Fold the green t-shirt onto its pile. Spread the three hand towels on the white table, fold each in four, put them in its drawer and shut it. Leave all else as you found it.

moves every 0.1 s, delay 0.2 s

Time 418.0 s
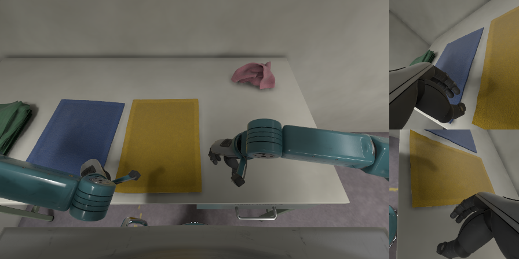C557 R524632301518597481434526571055t515512625i521582626m504582625e603577278 L430638293492599507570510429023t515470623i521434624m504431625e386566275 E500557

R503498504501502500500 Lt500501500i500501500m500501500
Lm500501500
Li500499500
R500499501 L500499501501501500500t500502500i500498500m500500501
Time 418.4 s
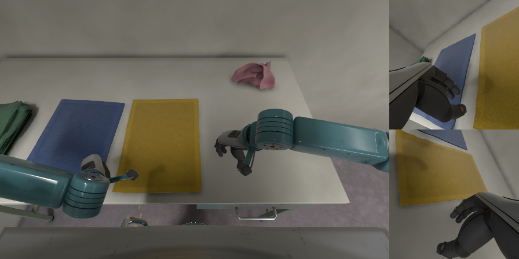C557 R527629304515597482438524575055t515512625i521582626m504582625e606574277 L431637294494600506564509424024t515472624i521434625m504432625e384562275 E500557

R501495506503504501500 L500494504502505500500m500499500
R503491513506508501500t500501500i500499500m500499500 L499489508502509500500t500502500i500498500m500498500
R505489517508510501500 L499486511502511500500
R505487520509510501500 L498484513503512500500t501502500i500498500m500498500
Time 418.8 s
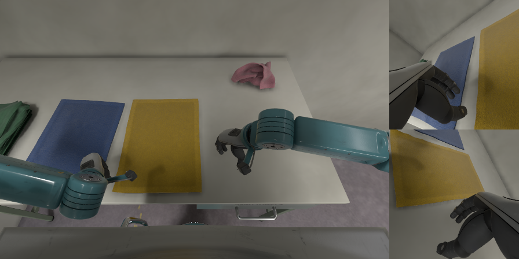C557 R527628306514598484441521578055t515512625i521582626m504582625e606574277 L431635295494599508560510421027t515474624i521432625m504432625e383562274 E500557

R505485522508511501500 L499481514503512500500
R506484525508511501500t500501500 L498479515503512500500t500502500i500498500m500498500
R507483527509510502500i500499500m500499500 L498478517503512500500t500501500m500499500e485485481
R507482529509510502500 L498477518503512501500t500502500i500498500m500498500e486487480
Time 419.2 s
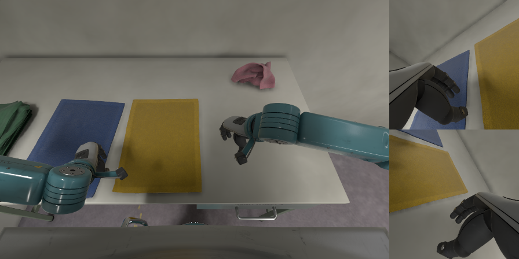C557 R529622315511599494453511588054t515512625i521581626m504581626e607573277 L431628301496599513546513412031t515476624i521430625m504430625e378555271 E500557

R507481530508510501500t500504500i500497500m500498500 L498476519503512501500i500499500m500499500e487484482
R507480531508510501500t500500499i499500500m500499500 L498475521503511500500t500502500i500498500m500498500
R507479532509510501500t500501500i500499500e496493509 L498474521503511500500i500499500
R507479532509511501500m500499500e495493510 L498473520503512500500t500502500i500498500m500498500
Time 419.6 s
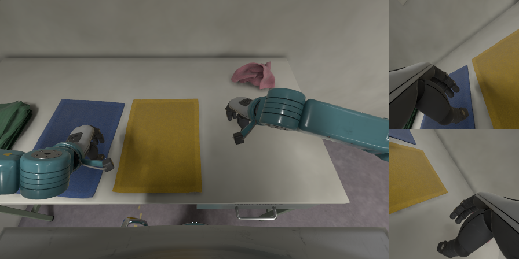C557 R532614328508600504467499594050t515515625i521579626m504580626e607572279 L430618309497598517529517406035t515478624i521429625m504428625e372548264 E500557

R507479532508511501500e494494509 L498472520504512500500
R507479532508510502500i500499500e493495509 L498473520504512500500t500502500i500498500m500498500
R507479532509510501500 L498473520503512500500
R507480532509510501500t500501500 L498474520503511500500t500502500i500498500
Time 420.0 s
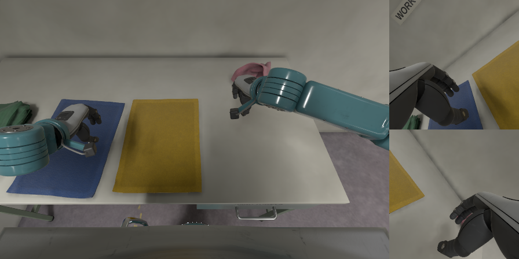C557 R535605342508599515482486597050t515515625i521579626m504579626e604569283 L429606318500598522513522403038t515480624i521427625m504426625e369542256 E500557

R506480531509510501500m500499500 L498474520503511500500i500499500m500499500
R506482530508511502500i500499500 L498476519503512500500t500502500i500498500m500498500
R506482529508511502500 L498477518503512500500i500499500
R506483527509510501500 L498478517503512500500t500502500i500498500m500498500
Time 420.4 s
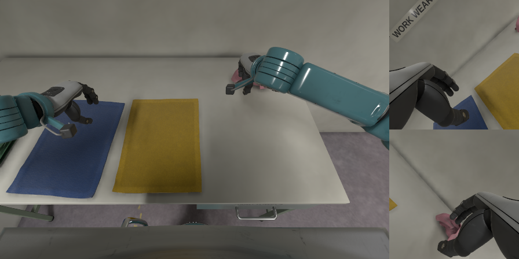C557 R538598355509596525495476597049t515515625i521579626m504579626e601567287 L428596326504597525498525403042t515481624i521425625m504425625e367538250 E500557

R505484524509510501500t500501500m500499500 L498479516503512500500
R505486523509510501500t500500499i500499500e489496508 L498481515503511500500t500502500i500498500m500498500
R504487520509510501500t500501500e488496508 L498483513503511500500
R503489517509510501500e487499507 L498486511503512501500t500502500i500498500m500498500
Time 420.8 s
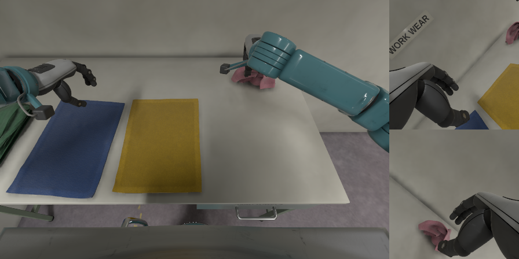C557 R541589368511593536512463592047t515516625i521578626m504578626e595567291 L428586334509596528479530407046t515483624i521423625m504423625e366536248 E500557

R503491514508511501500t500504500i500497500m500498500e487501506 L498489509503512501500
R502493512508510501500t500501500i500499500m500499500 L499491508503511500500
R501496507505506501500 L499494505
L500497502501502500500
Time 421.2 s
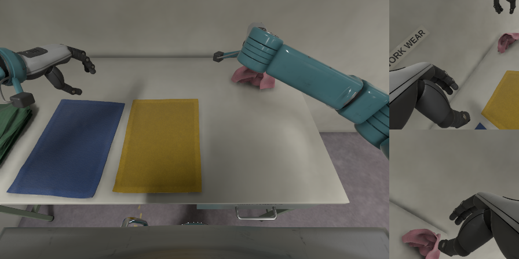C557 R542585375516588545527453584043t515518624i521576626m504576625e590566294 L427580338513594530463533413049t515485624i521421625m504421626e366535247 E500557

hold
hold
hold
hold
